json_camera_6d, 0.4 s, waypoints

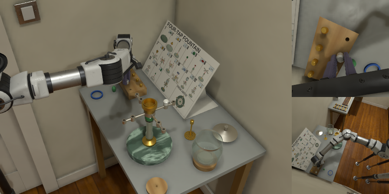R -95 -79 1568, 0 74 67, -48 59 -65, 19. Base. Camera 1063, 0 -74 -67
{"arm": {"position": [-0.095, -0.079, 1.568], "rotation": [0.878, 0.320, -0.357, -0.479, 0.590, -0.650], "gripper": 0.019}, "base": [0.000, 0.000, 0.000]}

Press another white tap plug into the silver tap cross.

{"arm": {"position": [-0.088, -0.112, 1.497], "rotation": [0.878, 0.318, -0.358, -0.479, 0.593, -0.648], "gripper": 0.000}, "base": [0.000, 0.000, 0.000]}
